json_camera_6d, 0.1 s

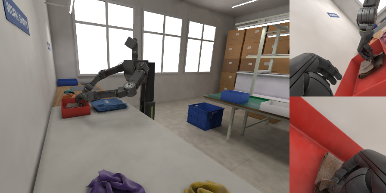R -707 66 1504, -14 97 20, -94 -7 -33, 0, tips 14 36 102, 17 49 106, 3 48 105, -10 44 103, -23 46 92. L -533 44 1223, -47 69 56, 61 71 -36, 40, tips 13 -13 104, 18 -66 105, 3 -66 105, -11 -66 102, -23 -68 92. Base. Camera 514, 3 -97 -24
{"right": {"position": [-0.707, 0.066, 1.504], "rotation": [0.305, 0.236, -0.923, -0.942, -0.070, -0.329], "gripper": 0.000, "thumb": [0.014, 0.036, 0.102], "index": [0.017, 0.049, 0.106], "middle": [0.003, 0.048, 0.105], "ring": [-0.010, 0.044, 0.103], "little": [-0.023, 0.046, 0.092]}, "left": {"position": [-0.533, 0.044, 1.223], "rotation": [0.645, -0.169, 0.745, 0.605, 0.708, -0.363], "gripper": 0.040, "thumb": [0.013, -0.013, 0.104], "index": [0.018, -0.066, 0.105], "middle": [0.003, -0.066, 0.105], "ring": [-0.011, -0.066, 0.102], "little": [-0.023, -0.068, 0.092]}, "base": [0.000, 0.000, 0.000]}

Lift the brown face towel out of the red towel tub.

{"right": {"position": [-0.707, 0.065, 1.503], "rotation": [0.305, 0.235, -0.923, -0.942, -0.070, -0.329], "gripper": 0.000, "thumb": [0.015, 0.050, 0.096], "index": [0.017, 0.037, 0.101], "middle": [0.004, 0.044, 0.103], "ring": [-0.010, 0.044, 0.103], "little": [-0.023, 0.045, 0.092]}, "left": {"position": [-0.533, 0.045, 1.223], "rotation": [0.645, -0.169, 0.745, 0.605, 0.708, -0.363], "gripper": 0.040, "thumb": [0.013, -0.013, 0.104], "index": [0.018, -0.066, 0.105], "middle": [0.003, -0.066, 0.105], "ring": [-0.011, -0.066, 0.102], "little": [-0.023, -0.068, 0.092]}, "base": [0.000, 0.000, 0.000]}
